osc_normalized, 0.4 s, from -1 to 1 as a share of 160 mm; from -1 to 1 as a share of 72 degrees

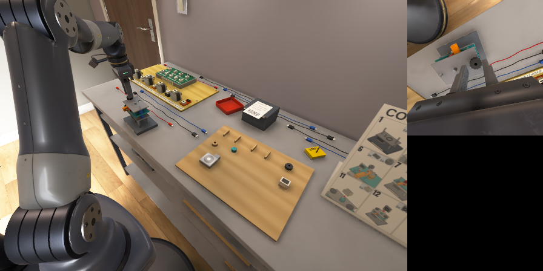R 479 364 138, 1 0 -100, 32 95 1, 31. Base. Camera 99 -297 522, 60 44 -67, 59 -81 0

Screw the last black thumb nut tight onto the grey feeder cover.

[0.063, -0.360, 0.112, 0.003, 0.004, -0.163, 0.43, 0.000, 0.000, 0.000]
